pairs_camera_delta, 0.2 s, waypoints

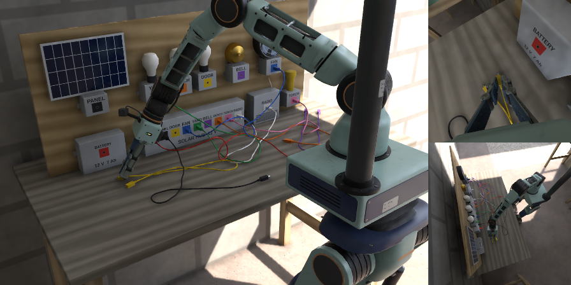R -273 86 1356, -46 85 24, -29 -40 87, 11. Base. Camera 684, -3 -90 -43

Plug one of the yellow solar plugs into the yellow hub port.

position x=+12 y=-31 z=-29 rotation rx=+0.1 ry=+2.3 rz=+1.1 grip=-11 | base forward=+0 left=+0 turn_left=+0.0
